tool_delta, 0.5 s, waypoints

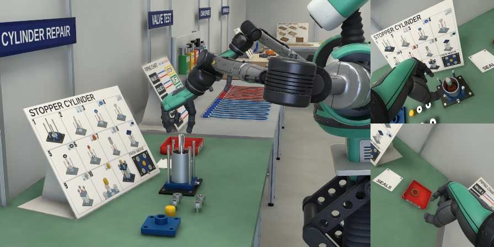R 116 294 1870, 0 100 0, -98 0 21, 22, tips 15 22 124, 15 73 126, 7 44 74, -10 40 66, -21 39 59. L -18 341 1459, 7 97 24, 98 -2 -20, 26, tips 15 -19 125, 15 -75 126, 7 -44 74, -10 -40 66, -22 -39 59. Base. Camera 525, 0 22 98, 100 0 0

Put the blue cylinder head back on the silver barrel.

R501500500500500500500t500500500i500499500m500500500r500500499l500501499 L365508482503472501499t500500500i500500500m500500500r500500500l500500500 B500500500
